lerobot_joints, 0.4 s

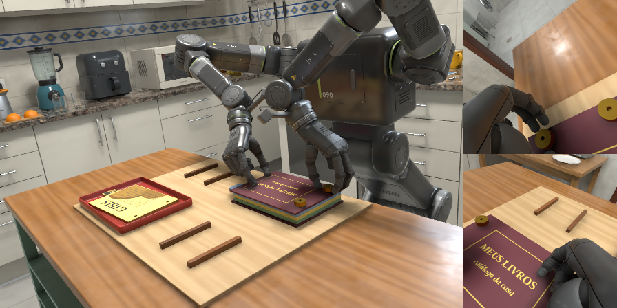R joints 113 35 -123 122 -136 33 -71, 431 -3 56, -13 45 -88, 96 28 1, 31, tips 17 15 124, 16 79 125, 6 44 72, -10 40 64, -21 39 58. L joints 131 12 -137 112 112 -84 172, 393 170 58, 0 0 -100, 10 -99 0, 31, tips 15 -24 124, 24 -70 125, 7 -70 125, -10 -40 66, -22 -39 60. Torso joints 241. Base. Camera 1058 671 395, -61 -74 -29, -75 65 -12
{"right_j1.pos": 113.4, "right_j2.pos": 35.3, "right_j3.pos": -122.8, "right_j4.pos": 122.3, "right_j5.pos": -136.0, "right_j6.pos": 32.8, "right_j7.pos": -70.8, "right_grip.pos": 33, "right_thumb_x.pos": 17.4, "right_thumb_y.pos": 14.8, "right_thumb_z.pos": 124.3, "right_index_x.pos": 15.8, "right_index_y.pos": 78.7, "right_index_z.pos": 125.5, "right_middle_x.pos": 6.2, "right_middle_y.pos": 43.5, "right_middle_z.pos": 72.0, "right_ring_x.pos": -9.7, "right_ring_y.pos": 40.5, "right_ring_z.pos": 64.0, "right_little_x.pos": -20.9, "right_little_y.pos": 39.4, "right_little_z.pos": 58.1, "left_j1.pos": 130.6, "left_j2.pos": 11.8, "left_j3.pos": -136.7, "left_j4.pos": 111.6, "left_j5.pos": 111.6, "left_j6.pos": -83.5, "left_j7.pos": 172.2, "left_grip.pos": 32, "left_thumb_x.pos": 15.1, "left_thumb_y.pos": -23.6, "left_thumb_z.pos": 124.1, "left_index_x.pos": 24.1, "left_index_y.pos": -69.9, "left_index_z.pos": 125.0, "left_middle_x.pos": 6.5, "left_middle_y.pos": -69.6, "left_middle_z.pos": 125.4, "left_ring_x.pos": -10.1, "left_ring_y.pos": -40.3, "left_ring_z.pos": 66.3, "left_little_x.pos": -21.5, "left_little_y.pos": -38.9, "left_little_z.pos": 59.7, "t1.pos": 240.6, "forward.pos": 0.0, "left.pos": 0.0, "turn_left.pos": 0.0}

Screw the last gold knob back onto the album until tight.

{"right_j1.pos": 113.1, "right_j2.pos": 35.2, "right_j3.pos": -122.8, "right_j4.pos": 122.4, "right_j5.pos": -136.3, "right_j6.pos": 33.3, "right_j7.pos": -70.5, "right_grip.pos": 33, "right_thumb_x.pos": 14.8, "right_thumb_y.pos": 15.3, "right_thumb_z.pos": 124.4, "right_index_x.pos": 15.4, "right_index_y.pos": 79.1, "right_index_z.pos": 125.6, "right_middle_x.pos": 6.2, "right_middle_y.pos": 43.6, "right_middle_z.pos": 71.5, "right_ring_x.pos": -9.7, "right_ring_y.pos": 40.4, "right_ring_z.pos": 64.0, "right_little_x.pos": -20.6, "right_little_y.pos": 39.5, "right_little_z.pos": 58.3, "left_j1.pos": 130.5, "left_j2.pos": 12.7, "left_j3.pos": -135.8, "left_j4.pos": 112.4, "left_j5.pos": 110.1, "left_j6.pos": -84.1, "left_j7.pos": 171.8, "left_grip.pos": 5, "left_thumb_x.pos": 15.1, "left_thumb_y.pos": -30.7, "left_thumb_z.pos": 124.3, "left_index_x.pos": 23.3, "left_index_y.pos": -62.9, "left_index_z.pos": 125.2, "left_middle_x.pos": 6.6, "left_middle_y.pos": -62.4, "left_middle_z.pos": 125.4, "left_ring_x.pos": -10.1, "left_ring_y.pos": -40.5, "left_ring_z.pos": 65.8, "left_little_x.pos": -21.4, "left_little_y.pos": -38.9, "left_little_z.pos": 59.6, "t1.pos": 239.5, "forward.pos": -0.1, "left.pos": 0.0, "turn_left.pos": 0.0}
